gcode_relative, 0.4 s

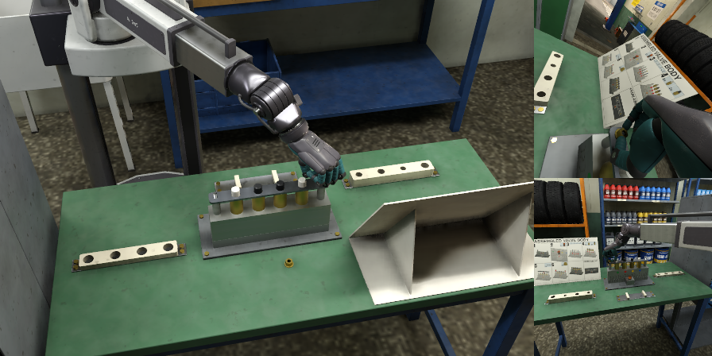R 648 431 150, 2 1 -100, 62 78 2, 0, tips 18 34 105, 19 61 105, 6 36 87, -8 31 78, -18 32 70. Base. Camera 1531 130 1014, -72 14 -68, 21 98 -1

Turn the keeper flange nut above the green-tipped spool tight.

G91 G1 X-1.5 Y-0.5 Z-0.3 A-0.3 B0.3 C-25.3 S0.2
M100 (thumb) 0.8 5.8 -4.7
M100 (index) 0.4 -6.9 -4.3
M100 (middle) -0.4 -2.6 -3.9
M100 (ring) 0.0 -0.9 -3.7
M100 (little) 1.6 -1.1 -4.4
